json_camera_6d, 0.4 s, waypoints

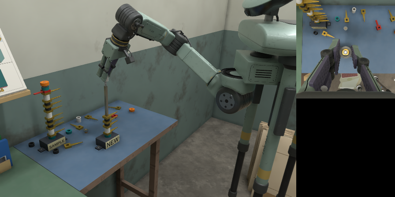R -165 -97 973, -42 69 60, 59 -30 75, 22. Base. Camera 608, 3 -92 -39
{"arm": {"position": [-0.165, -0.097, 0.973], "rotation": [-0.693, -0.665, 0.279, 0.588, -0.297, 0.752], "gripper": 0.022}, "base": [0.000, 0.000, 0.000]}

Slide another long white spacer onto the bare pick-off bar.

{"arm": {"position": [-0.165, -0.087, 0.977], "rotation": [-0.693, -0.665, 0.278, 0.588, -0.298, 0.752], "gripper": 0.013}, "base": [0.000, 0.000, 0.000]}
